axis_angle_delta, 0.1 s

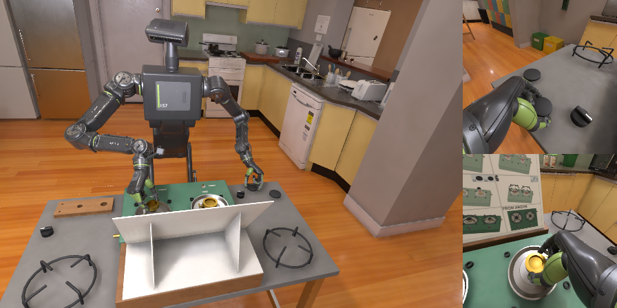R 551 -121 116, 31 39 -87, 79 -61 0, 30, tips 16 11 124, 15 67 126, 7 45 63, -10 43 56, -22 42 51. L 372 374 14, 56 -32 -76, -49 -87 0, 29, tips 16 -16 125, 15 -76 126, 6 -44 75, -10 -40 66, -22 -39 59. Camera 1334 -94 799, -82 28 -50, 26 96 11

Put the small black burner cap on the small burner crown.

right position: 0.0 0.0 0.0; gripper: 1.5; thumb: 0.0 1.6 -0.2; index: 0.2 -1.6 -0.4; middle: 0.0 0.0 0.0; ring: 0.0 0.0 0.0; little: 0.0 0.0 0.0
left position: 0.0 0.0 -0.1; rotation: 0.87 0.49 0.09 0.1; gripper: 1.3; thumb: -0.1 -0.5 -0.1; index: 0.0 0.6 -0.1; middle: 0.0 0.0 0.0; ring: 0.0 0.0 0.1; little: 0.0 0.0 0.1
